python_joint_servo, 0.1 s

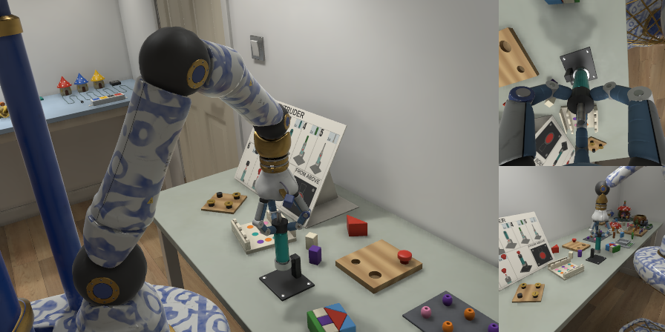R joints 1 22 50 116 -21 51 -99, 354 259 947, 0 1 -100, -93 36 0, 29, tips 0 -24 132, 19 11 131, -19 11 132. Torso joints 510. Base. Camera 271 -634 1494, 3 92 -40, 99 -8 -9
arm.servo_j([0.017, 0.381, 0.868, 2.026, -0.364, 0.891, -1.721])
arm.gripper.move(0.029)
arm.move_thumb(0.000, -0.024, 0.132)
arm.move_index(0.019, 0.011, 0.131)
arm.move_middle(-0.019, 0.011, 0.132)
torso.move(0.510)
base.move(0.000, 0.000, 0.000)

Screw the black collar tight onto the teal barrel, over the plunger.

arm.servo_j([-0.073, 0.348, 0.755, 2.027, -0.305, 0.872, -1.302])
arm.gripper.move(0.015)
arm.move_thumb(0.000, -0.014, 0.127)
arm.move_index(0.006, 0.004, 0.123)
arm.move_middle(-0.006, 0.002, 0.123)
